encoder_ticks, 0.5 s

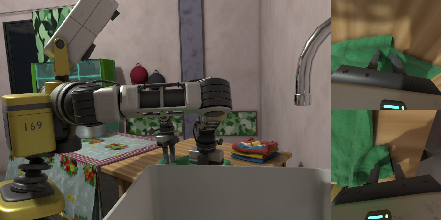R joints 94 44 -117 99 -91 63 29, 452 -202 21, 3 4 -100, 43 -90 -3, 35. L joints 82 24 -99 78 87 -74 -21, 507 96 24, 1 -5 -100, 97 26 0, 32. Torso joints 306. Base. Camera -187 -873 400, 57 81 -12, 81 -58 -5
3118,2543,720,3172,1017,2765,2380,35,2985,2320,923,2931,3037,1206,1813,32,306,0,0,2048

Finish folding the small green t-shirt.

3111,2541,719,3168,1012,2758,2380,35,2983,2319,922,2930,3035,1209,1812,32,306,0,0,2048
